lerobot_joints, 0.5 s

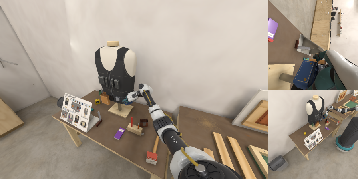R joints 46 33 62 69 -77 -112, 653 -407 295, 70 -7 -71, 10 99 1, 96, tips 15 -13 123, 24 106 124, 7 107 125, -10 41 65, -22 40 59. Torso joints 408. Base. Head -35 30. Camera 71 -57 816, 70 -50 -51, -57 -82 0
{"j1.pos": 45.7, "j2.pos": 32.5, "j3.pos": 62.4, "j4.pos": 68.9, "j5.pos": -76.7, "j6.pos": -112.1, "grip.pos": 100, "thumb_x.pos": 14.6, "thumb_y.pos": -12.5, "thumb_z.pos": 122.8, "index_x.pos": 23.5, "index_y.pos": 106.0, "index_z.pos": 124.2, "middle_x.pos": 6.6, "middle_y.pos": 106.5, "middle_z.pos": 125.3, "ring_x.pos": -9.8, "ring_y.pos": 40.7, "ring_z.pos": 65.4, "little_x.pos": -21.8, "little_y.pos": 39.6, "little_z.pos": 58.6, "t1.pos": 408.3, "forward.pos": 0.0, "left.pos": 0.0, "turn_left.pos": 0.0, "pan.pos": -35.0, "tilt.pos": 29.9}

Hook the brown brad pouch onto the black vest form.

{"j1.pos": 36.0, "j2.pos": 39.1, "j3.pos": 78.4, "j4.pos": 74.8, "j5.pos": -75.8, "j6.pos": -100.6, "grip.pos": 100, "thumb_x.pos": 15.4, "thumb_y.pos": -13.2, "thumb_z.pos": 122.4, "index_x.pos": 23.4, "index_y.pos": 105.4, "index_z.pos": 123.9, "middle_x.pos": 6.6, "middle_y.pos": 106.8, "middle_z.pos": 125.1, "ring_x.pos": -9.9, "ring_y.pos": 40.7, "ring_z.pos": 65.2, "little_x.pos": -20.8, "little_y.pos": 39.6, "little_z.pos": 59.5, "t1.pos": 408.3, "forward.pos": -0.1, "left.pos": -0.1, "turn_left.pos": 0.0, "pan.pos": -35.1, "tilt.pos": 30.0}
